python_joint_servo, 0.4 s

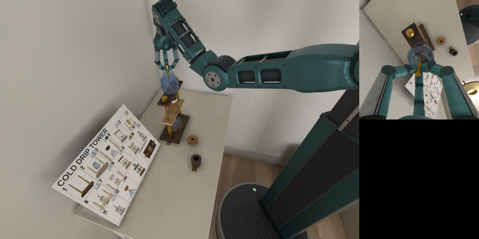R joints 57 62 70 -24 -95 -151, 372 -532 1122, 3 -5 -100, 9 99 -5, 7, tips 0 -14 150, 10 6 149, -10 6 149. Torso joints 698. Base. Camera 495 161 1474, -16 -70 -70, -96 28 -7
arm.servo_j([0.994, 1.075, 1.228, -0.416, -1.653, -2.638])
arm.gripper.move(0.007)
arm.move_thumb(0.000, -0.014, 0.150)
arm.move_index(0.010, 0.006, 0.149)
arm.move_middle(-0.010, 0.006, 0.149)
torso.move(0.698)
base.move(0.000, 0.000, 0.000)

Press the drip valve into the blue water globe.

arm.servo_j([0.995, 1.072, 1.211, -0.414, -1.640, -2.632])
arm.gripper.move(0.006)
arm.move_thumb(0.000, 0.003, 0.140)
arm.move_index(-0.011, -0.006, 0.133)
arm.move_middle(0.012, -0.007, 0.133)
